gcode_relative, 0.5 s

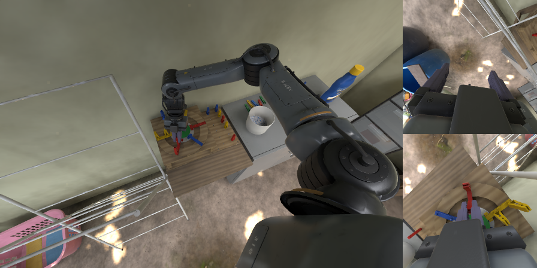R 483 -259 167, -16 31 -94, 88 47 1, 11. L 320 250 554, 0 0 -100, 0 -100 0, 94. Base. Head -55 62. Camera 197 -53 835, 27 -39 -88, -82 -58 0

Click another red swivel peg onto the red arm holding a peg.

T1 G91 G1 X0.1 Y-0.5 Z-14.3 A0.0 B0.0 C0.0 S0.2
